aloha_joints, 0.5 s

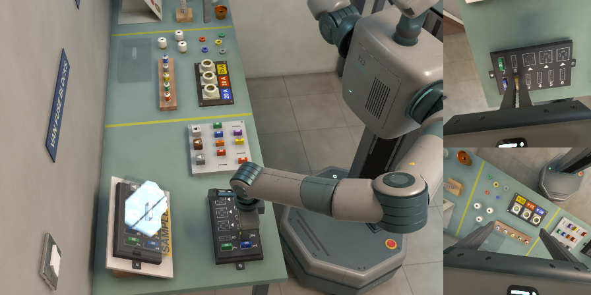R joints -3 116 18 102 119 -97 19, 438 -540 299, 0 0 -100, 0 100 0, 128. L joints 111 28 -122 95 -73 67 38, 637 160 46, 0 0 -100, -35 -94 0, 8. Torso joints 641. Camera 968 679 1174, -29 -57 -77, -89 46 -1
[1.931, 0.484, -2.132, 1.663, -1.267, 1.171, 0.665, 0.06, -0.048, 2.024, 0.311, 1.787, 2.073, -1.701, 0.332, 1.00, 0.641]

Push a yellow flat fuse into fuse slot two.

[1.933, 0.485, -2.131, 1.663, -1.265, 1.174, 0.664, 0.18, -0.044, 2.021, 0.309, 1.790, 2.071, -1.701, 0.333, 1.00, 0.641]
